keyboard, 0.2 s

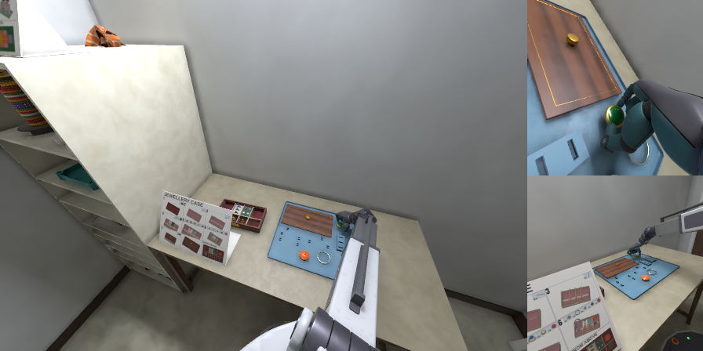R 456 906 644, 1 100 -2, -23 2 97, 15, tips 17 22 105, 17 73 105, 7 33 76, -8 29 69, -17 31 61. Base. Camera 934, 0 63 78, 100 0 0

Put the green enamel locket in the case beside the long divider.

> a6 r23 s31 x15
